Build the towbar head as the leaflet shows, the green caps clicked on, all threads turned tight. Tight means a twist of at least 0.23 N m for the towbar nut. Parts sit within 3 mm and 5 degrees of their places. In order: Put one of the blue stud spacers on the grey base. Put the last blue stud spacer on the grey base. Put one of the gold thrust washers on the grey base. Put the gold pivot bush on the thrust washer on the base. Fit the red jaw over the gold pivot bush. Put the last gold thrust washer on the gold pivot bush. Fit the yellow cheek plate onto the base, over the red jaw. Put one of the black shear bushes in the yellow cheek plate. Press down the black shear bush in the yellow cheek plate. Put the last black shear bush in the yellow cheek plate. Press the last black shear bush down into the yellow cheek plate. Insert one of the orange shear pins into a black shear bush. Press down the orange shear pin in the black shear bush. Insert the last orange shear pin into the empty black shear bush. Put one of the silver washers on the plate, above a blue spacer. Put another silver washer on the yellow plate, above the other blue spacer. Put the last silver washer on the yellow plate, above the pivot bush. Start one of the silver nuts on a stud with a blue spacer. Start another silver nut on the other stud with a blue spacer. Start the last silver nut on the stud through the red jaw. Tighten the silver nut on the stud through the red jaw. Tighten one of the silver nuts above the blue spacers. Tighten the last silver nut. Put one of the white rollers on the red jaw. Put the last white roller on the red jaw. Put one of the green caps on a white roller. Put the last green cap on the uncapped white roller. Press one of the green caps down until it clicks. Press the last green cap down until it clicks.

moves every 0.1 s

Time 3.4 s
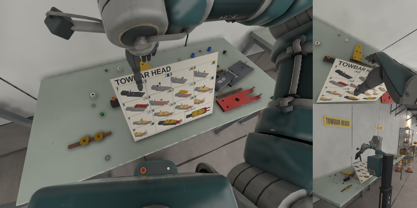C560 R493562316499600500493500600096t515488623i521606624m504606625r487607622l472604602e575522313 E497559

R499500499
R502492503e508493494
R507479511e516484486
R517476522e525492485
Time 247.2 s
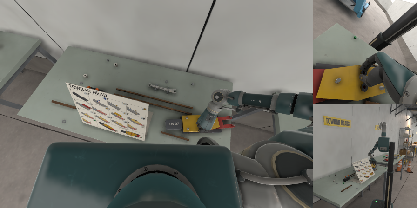C569 R572669282497600498457497410014t515530624i524557626m507561625r490543556l478542551e624565269 E501569

Rt500499500i499501500m499501500
Rt500499500i500502500m500502500
Rt500499500i500502500m500502500
Rt500498500i500503500m500503500
Rt500492500i500511500m500508500r500500503l500499502
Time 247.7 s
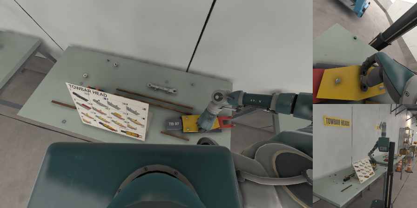C569 R572669282497600498457497410019t515528624i524560626m506564625r490543556l478542551e624565269 E501569

Rt500491500r500499504l501497503
Rt500492500r500498507l501498505
Rt500495500l501499503
Rr500501503
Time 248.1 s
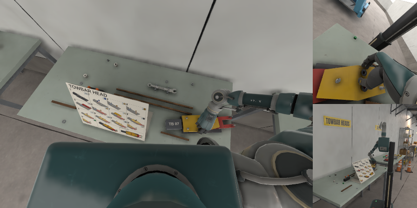C569 R572669282497600498458497410036t515519624i524570626m506571625r490541562l479539556e624565269 E501569

Rr500500502l500500502
Rr500500502
Rt501500500
Rt501501500r500500502l501500502
Rr500499501
Rt500502500
Rt500502500
Rt500502500
Rt500502500
Rt500502500
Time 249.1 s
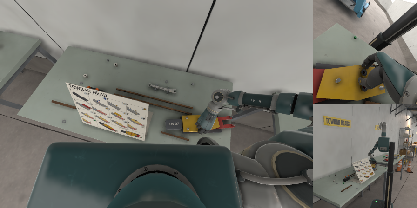C569 R572669282497600498458497410035t515521624i524570626m506571625r490540566l479539559e624565269 E501569

hold
Rt500502500
R499493500
R499481502
R500476508
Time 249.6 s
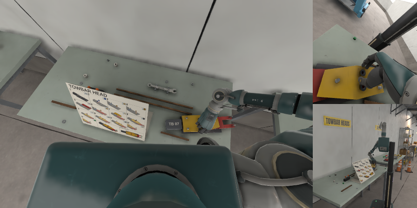C569 R572665282497600498458497409033t516522624i524570626m506571625r490540566l479539559e625564267 E501569

R502482515
R502490515
R500496509
hold
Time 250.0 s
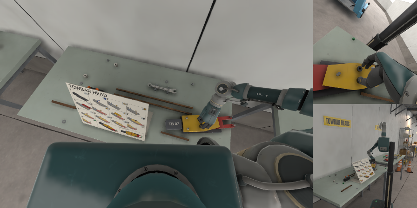C569 R573660288497600498457497410033t516522624i524570626m506571625r490540566l479539559e625562268 E501569

hold
hold
hold
Ri500501500
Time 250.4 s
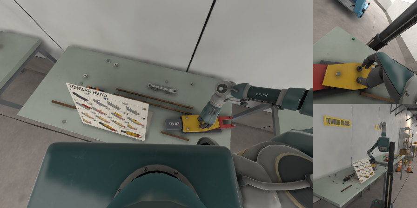C569 R573660288497600498458497410033t516522624i524570626m506571625r490540566l479539559e625562268 E501569

Rt515505500i501512500m501505501r500500501
Rt539526492i502538496m501527504r500500517l500499504
Rt550546477i502557484m500548499r497527549l496507529
Rt536560461i501554475m498563485r492579547l487539544
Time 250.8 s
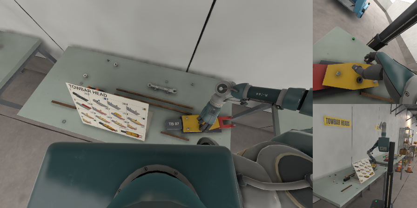C569 R573660288497600498458497410044t562553612i526617618m507607628r489548602l481541577e625562268 E501569

Rt503561454m498550479r493598516l478575526
Rt486541469i500514488r496575487l481572501
Rt490518486i501507494m499511491l494542487
Rt495503499i501500501m499498501r500509493l500515489
